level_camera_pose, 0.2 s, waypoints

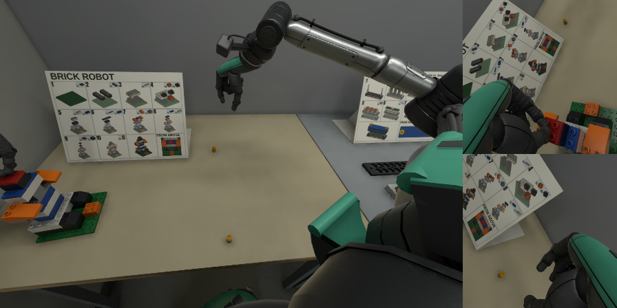R 3 246 467, 0 100 0, -64 0 77, 22, tips 15 21 124, 15 73 125, 7 44 74, -10 40 66, -22 39 60. L -447 294 232, 0 100 0, -54 0 -84, 0, tips 16 -41 122, 18 -51 123, 6 -43 72, -10 -40 64, -21 -39 57. Base. Head -34 40. Camera 490, 3 70 72, 100 -5 0
R501561367500600500436500577022t500500500i500500500m500500500r500500500l500500500 L388573308500600500446500416000t500500500i500500500m500500500r500500500l500500500 B500500500 E500500

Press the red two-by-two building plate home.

R501561366500600500436500577023i500499500r500500499l500500499 L389573308500600500446500416000t501490496i501509496m500500497r500500497l501500497 E501500
